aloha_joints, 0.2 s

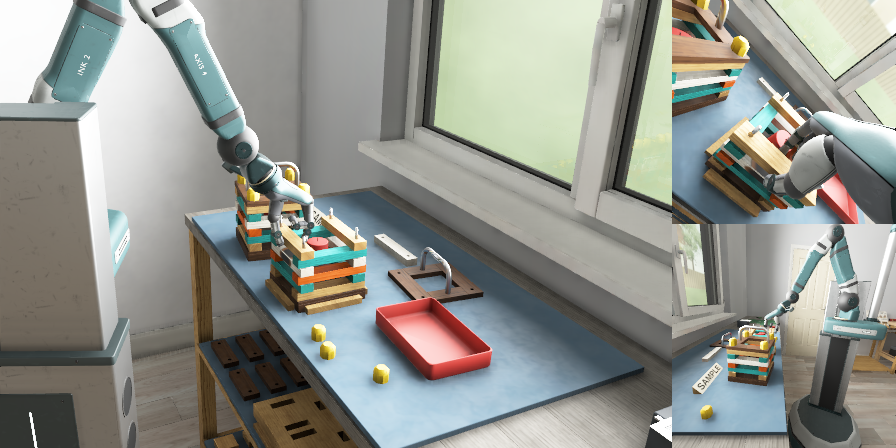R joints 69 18 137 -12 -4, 226 -404 142, -3 -2 -100, 40 -92 0, 23, tips 15 20 124, 15 73 126, 6 43 74. Torso joints 663. Base. Camera -1079 -396 714, 92 -7 -38, -6 -100 3
[1.211, 0.316, 2.395, -0.217, -0.061, 0.23, 0.015, 0.020, 0.124, 0.015, 0.073, 0.126, 0.006, 0.043, 0.074, 0.663, 0.000, 0.000, 0.000]

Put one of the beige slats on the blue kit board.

[1.210, 0.316, 2.395, -0.218, -0.061, 0.19, 0.015, 0.025, 0.124, 0.015, 0.067, 0.126, 0.006, 0.043, 0.074, 0.663, 0.000, 0.000, 0.000]
